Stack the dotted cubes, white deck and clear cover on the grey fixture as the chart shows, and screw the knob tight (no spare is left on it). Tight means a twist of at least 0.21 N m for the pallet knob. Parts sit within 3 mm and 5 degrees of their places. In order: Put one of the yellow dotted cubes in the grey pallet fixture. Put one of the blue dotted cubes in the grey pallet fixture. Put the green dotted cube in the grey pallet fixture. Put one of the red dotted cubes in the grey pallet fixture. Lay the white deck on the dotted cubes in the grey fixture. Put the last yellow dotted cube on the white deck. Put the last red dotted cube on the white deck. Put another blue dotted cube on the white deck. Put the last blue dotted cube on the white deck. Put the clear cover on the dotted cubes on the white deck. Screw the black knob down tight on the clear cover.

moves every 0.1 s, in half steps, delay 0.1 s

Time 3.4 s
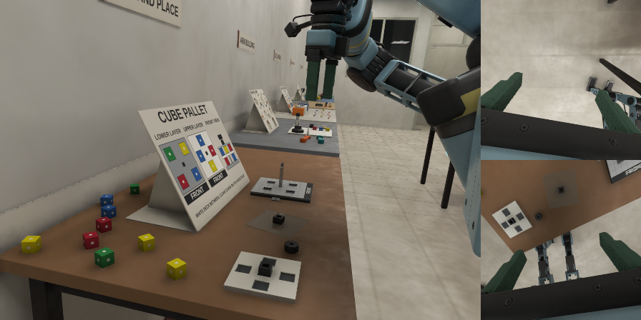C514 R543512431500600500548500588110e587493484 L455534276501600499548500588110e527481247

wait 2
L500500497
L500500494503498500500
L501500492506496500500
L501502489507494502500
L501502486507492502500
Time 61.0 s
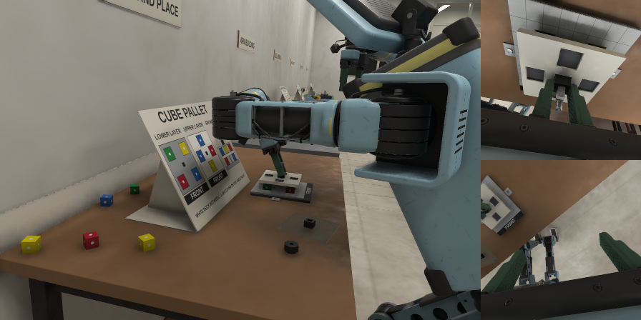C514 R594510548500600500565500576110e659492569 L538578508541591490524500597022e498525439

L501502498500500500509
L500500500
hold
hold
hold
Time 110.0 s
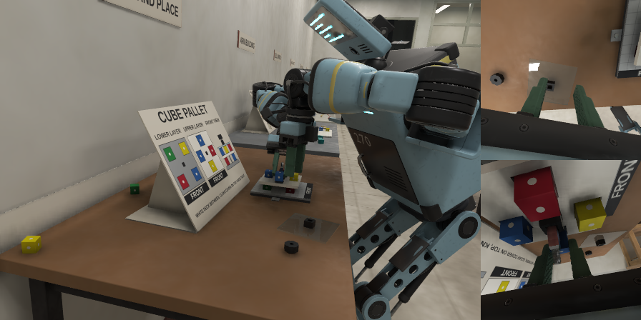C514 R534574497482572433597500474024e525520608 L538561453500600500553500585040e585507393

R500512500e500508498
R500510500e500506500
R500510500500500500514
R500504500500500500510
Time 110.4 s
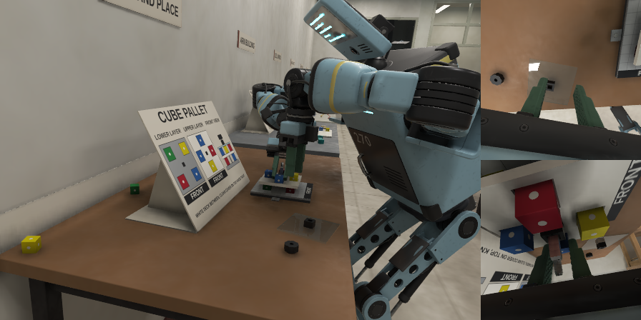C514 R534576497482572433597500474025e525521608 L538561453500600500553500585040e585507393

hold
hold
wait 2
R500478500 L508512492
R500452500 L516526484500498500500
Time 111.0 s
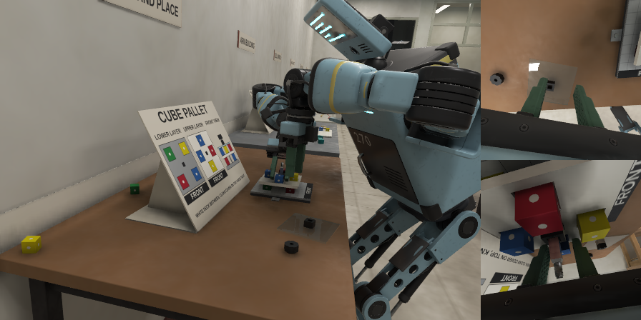C514 R534577497482572433597500474034e525522608 L538561453500600500553500585040e585507393

R500428502e504442504 L526542474
R498416510e508430518 L533554467500498500500
R493428540e523446552 L535558465500496500500
R487454572e536470585 L533554469
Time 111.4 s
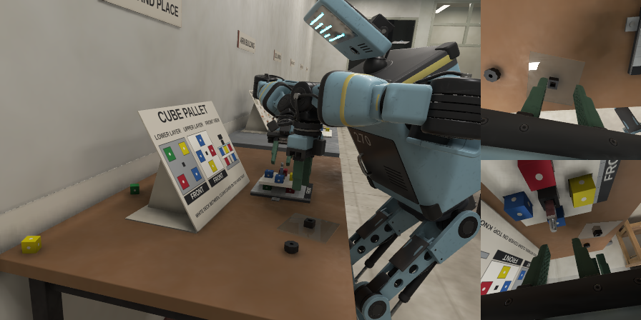C514 R533562498482572433597500474034e526511610 L543570448500600500552500586040e591511389

R482476590e548488601 L524540478
R482496596e558498607 L516526486498498500500
R484502598e568506607 L508514492
R484498598e576514601 L502502498500500500500
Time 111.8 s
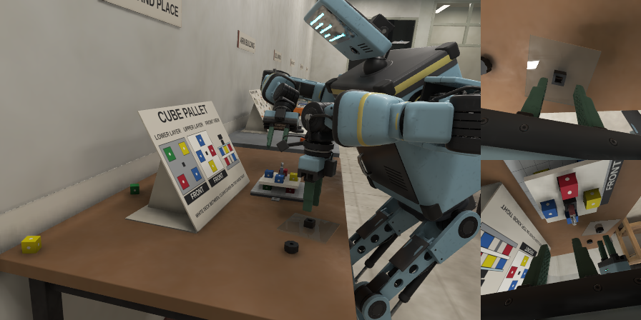C514 R530556517482572433597500474034e536507631 L549579443500600500550500587040e598516385

R482498598e582520592 L500498500
R482500598e588522584
R482502598500500500500e591524572
R482502596
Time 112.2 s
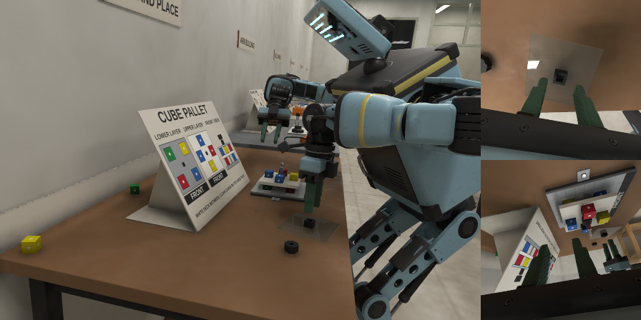C514 R526556539482572433597500474034e555511651 L549579442500600500550500587040e599516385

R482500594
R484500590
R485500570
R491502544
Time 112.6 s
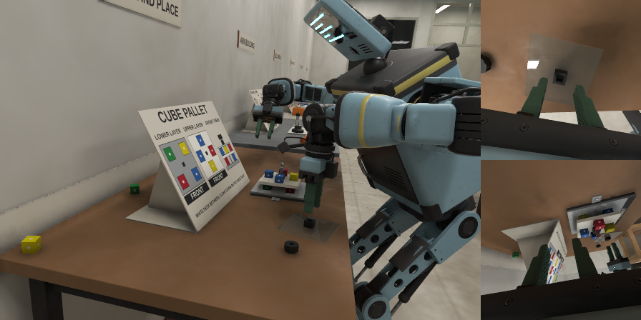C514 R522555560482572433597500474034e574517663 L549579442500600500550500587040e599516385

R494500520
R498500506
hold
hold
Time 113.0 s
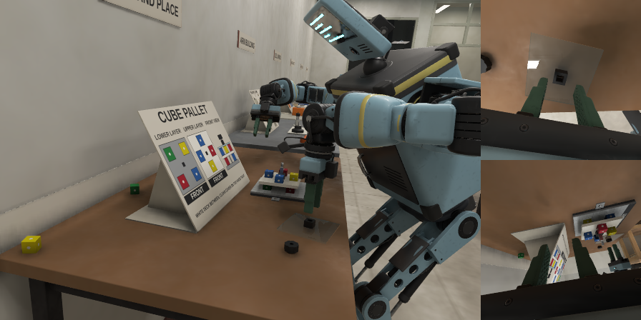C514 R521556566482572433597500474034e579519665 L549579442500600500550500587040e599516385

L500520500
L500540498
L500544498500498500500
L500538498
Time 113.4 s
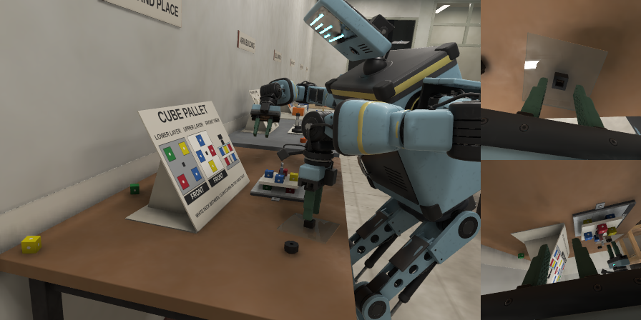C514 R521556566482572433597500474034e579519665 L549585442500600500550500587040e598518385

L500522500
hold
hold
L500500500500500500460
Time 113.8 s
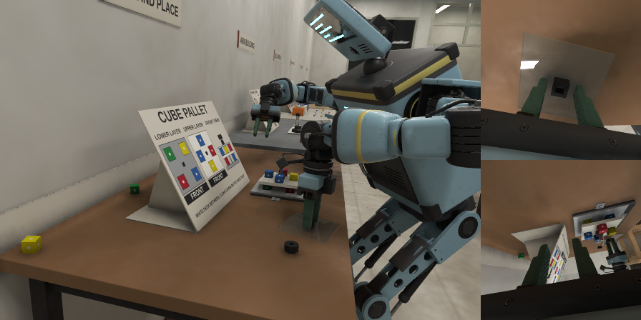C514 R521556566482572433597500474034e579519665 L549589442500600500549500587040e598520385

hold
hold
hold
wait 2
L500474500
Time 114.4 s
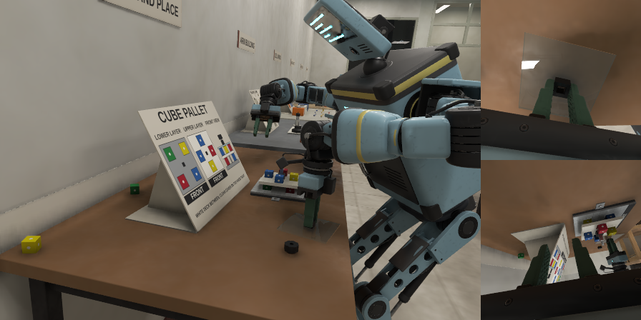C514 R521556566482572433597500474034e579519665 L549589442500600500549500587022e598520385

L500448504
L498426518500496500500e488466506
L493418540500490500500e470456515
L487432570500490500500
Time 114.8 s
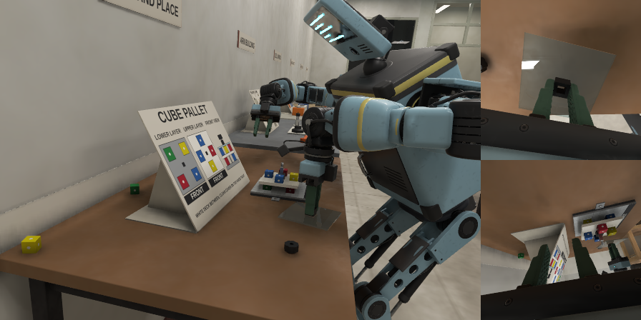C514 R521556566482572433597500474034e579519665 L549579444500600500548500588022e598516385

L484456592500490500500
L484474602500490500500
L482478606502490500500e417476564
L482480606502492500500e421472572
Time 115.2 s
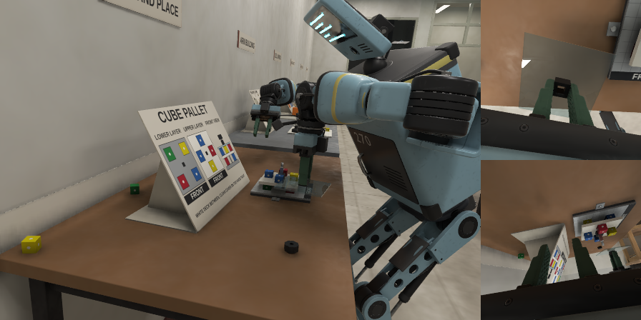C514 R521556566482572433597500474034e579518665 L545568462500600499541501591022e582509395

L482480604502492502500
L484480604502490502500
L482478604502490502500
L482482604500492500500
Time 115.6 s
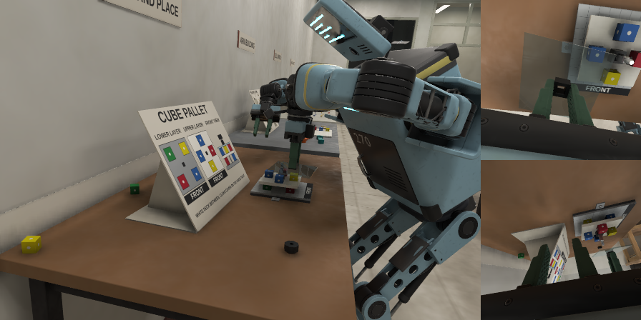C514 R521556566482572433597500474034e579519665 L542563486500600500534500594022e565504413

L484486600500492500500e454482593
L487500576502492502500e469490571
L493514546502494502500e483502540
L496514520502496500500
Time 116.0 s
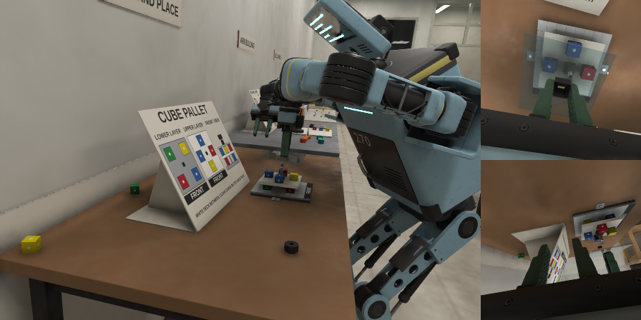C514 R521556566482572433597500474034e579518665 L538561506500600500528500596022e555501432

hold
hold
hold
L500508498500498500500
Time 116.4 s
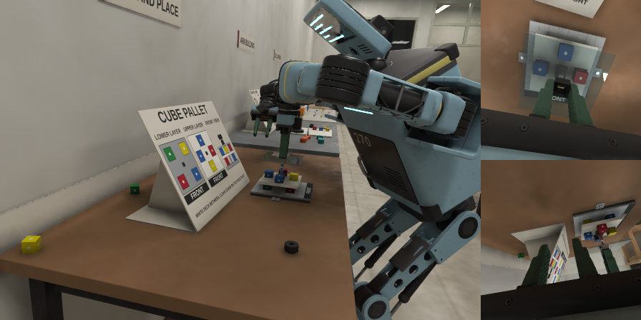C514 R521556566482572433597500474034e579519665 L538562509500600501526499596022e554502434

L502516498500496500500
L502518500
L500516500
L500516500
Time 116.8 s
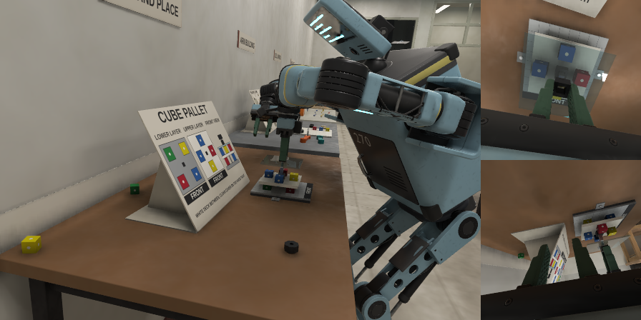C514 R521556566482572433597500474034e579519665 L538566509500600501525499597022e554504434

L500516500
L500516500
L500516500
L500520500
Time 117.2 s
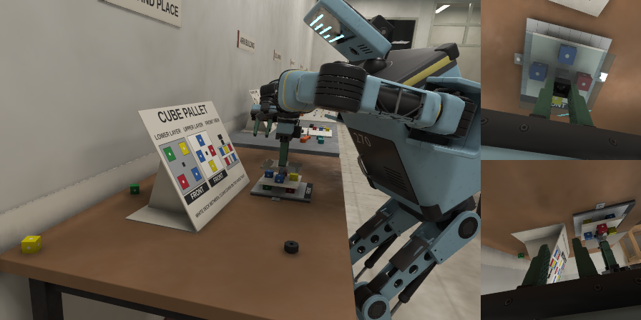C514 R521556566482572433597500474034e579519665 L538569509500600501525499597022e553506434

L500524500
L502518500
L500508500500500500514
L500502500500500500509
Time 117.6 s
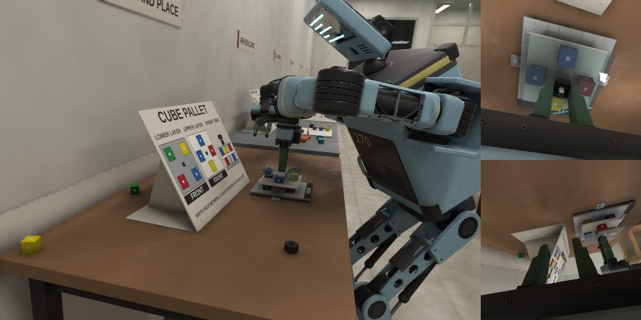C514 R521556566482572433597500474034e579519665 L538573509500600501524499597024e553508434

L500502500
hold
L500500500
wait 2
L500478500500500500517
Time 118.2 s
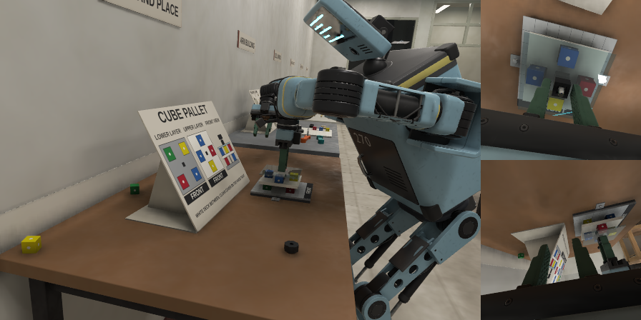C514 R521556566482572433597500474034e579519665 L538574509500600501524499597031e553509434

L500456498500498500500
L500454482500488500500
L499468462500476500500e517476470
L499486434500472500500e529482443
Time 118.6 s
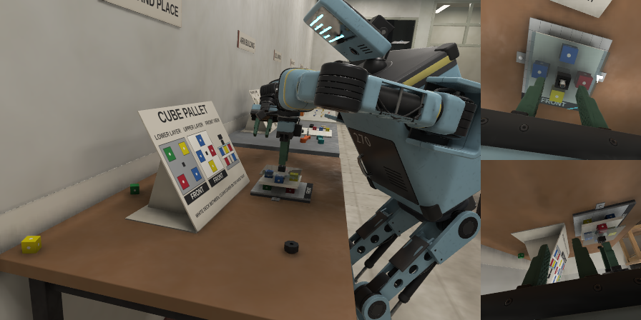C514 R521556566482572433597500474034e579519665 L538566507500600501521499598048e554505432

L498504410500470500500
L498512400500468500500
L496516398500468500500
L496516400500468500500
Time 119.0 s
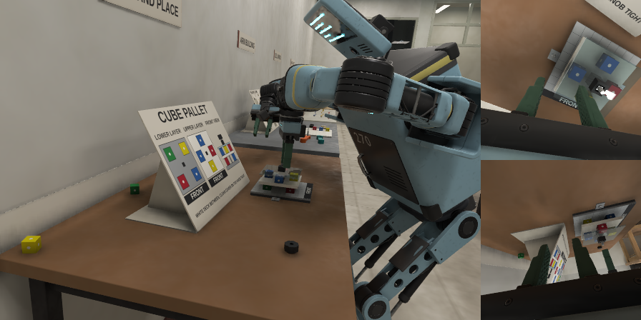C514 R521556566482572433597500474034e579519665 L537566489500600500497500600048e562504417

L498518400500466500500e559512431
L498518400500466500500e563508435
L498516400500466500500e563514441
L496516400500468500500e563512449
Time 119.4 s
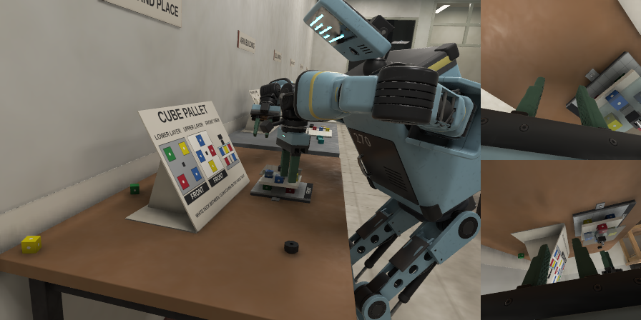C514 R521556566482572433597500474034e579519665 L537570467499600500472499596048e575507401

L496518398500468500500
L498514400500466500500
L498516400498466498500
L496516400498468500500
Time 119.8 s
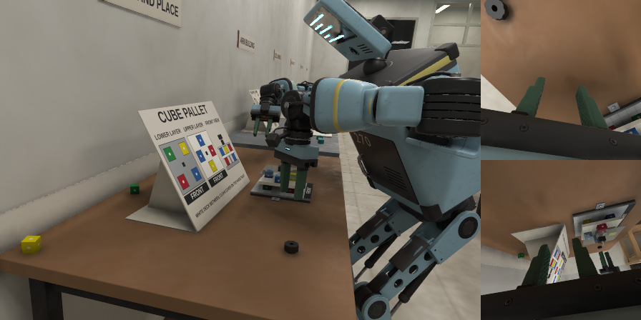C514 R521556566482572433597500474034e579519665 L536573445500600501448499586048e590511390

L496516400500466500500
L498516402500468500500e548506479
L498516408500470500500
L499510430500476500500
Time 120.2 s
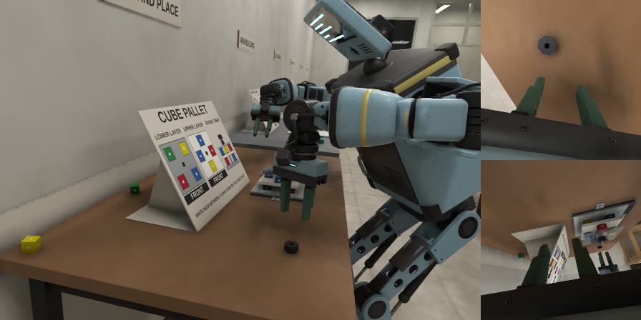C514 R521556566482572433597500474034e579519665 L536577423500600500429500570048e601514384

L499508452500484500500
L498502476
L500500494498498500500
hold
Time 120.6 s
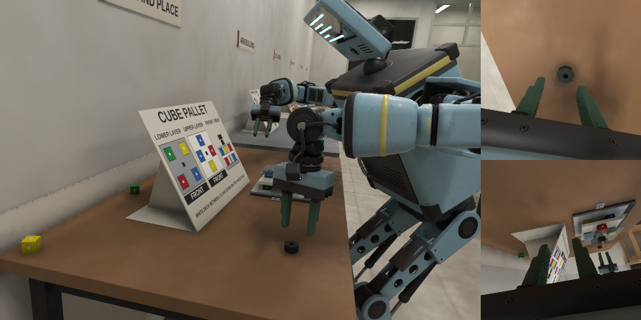C514 R521556566482572433597500474034e579519665 L535579411500600501420500560048e606515382

hold
L492522502
L484544502
L488552502
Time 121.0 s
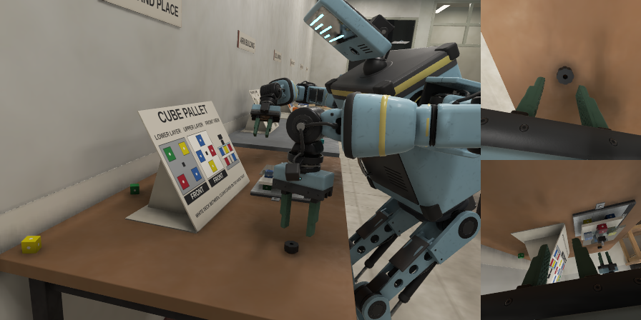C514 R521556566482572433597500474034e579519665 L535581412500600500420500560048e605516383

L494544502
L498526500500500502500
hold
hold
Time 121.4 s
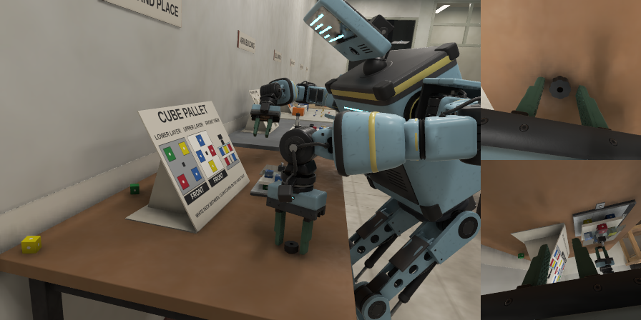C514 R521556566482572433597500474034e579519665 L533590412500600500420500560048e602519383

L500500500500500500460
L500500500500500500460
L500500500500500500460
L500500500500500500467
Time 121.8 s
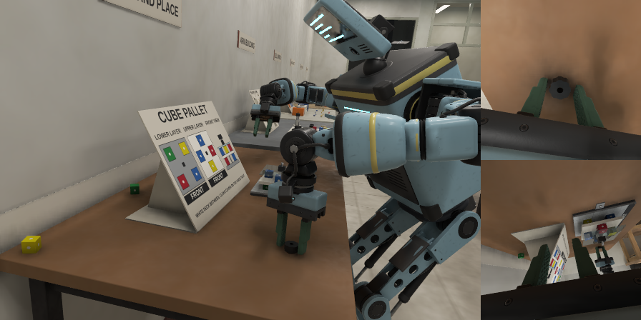C514 R521556566482572433597500474034e579519665 L533590412500600500420500560033e602519383

hold
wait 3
L500474500e506484498
L500450506
L503442534500494500500
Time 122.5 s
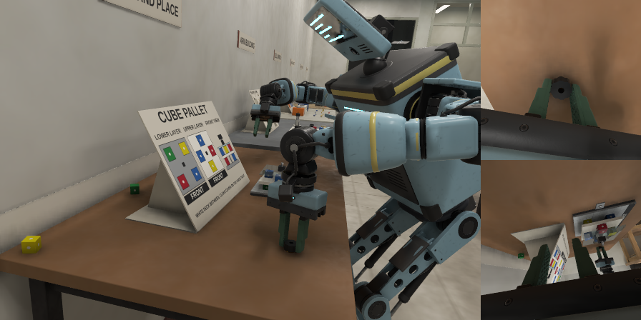C514 R521556566482572433597500474034e579519665 L533588412500600500420500560028e603518383

L503446566500488500500
L504458590500488500500
L504472602500488500500e454480519
L504480606502488500500e449478527
